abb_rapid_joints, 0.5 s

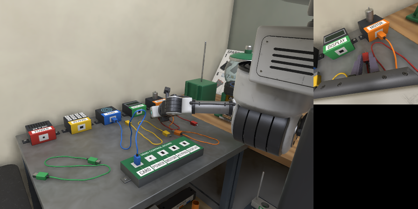R joints 80 77 -102 118 16 -63 -104, 809 -197 868, 81 -29 -51, -33 -94 2, 19. Torso joints 627. Base. Camera 75 409 1286, 72 -59 -36, -62 -78 3
MoveAbsJ [79.9,77.0,-102.0,118.3,15.8,-62.7,-103.7], vmax, fine, tool0;
g_MoveTo 18.7;
Set_torso [627.3];
Set_base [0.0,0.0,0.0];

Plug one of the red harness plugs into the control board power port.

MoveAbsJ [79.5,78.7,-100.0,119.2,19.2,-64.6,-104.0], vmax, fine, tool0;
g_MoveTo 0.0;
Set_base [0.2,0.0,0.0];
